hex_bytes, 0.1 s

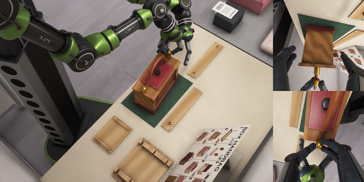R 101 1063 815, 0 100 0, -96 0 29, 10, tips 0 -14 145, 12 14 147, -12 13 147. L 120 1143 847, -44 59 -68, 84 0 -55, 120, tips 0 69 145, 12 -68 147, -12 -68 147. Base. Camera 2039, -4 86 50, 100 4 0

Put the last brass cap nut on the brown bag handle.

8007FF81280C80280EFFF8008008008008008008008008008008008008008008000CE800800800800800800800800800800800800
